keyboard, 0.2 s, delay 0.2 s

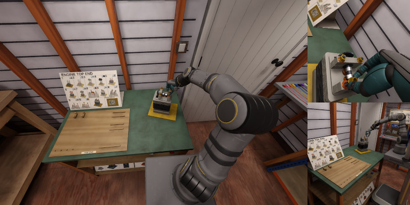R 102 499 515, -6 100 -4, -52 0 85, 2, tips 13 29 104, 13 50 105, 6 38 53. Base. Camera 745, 0 76 65, 100 0 0

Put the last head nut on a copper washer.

> d1 f2 j1 x2
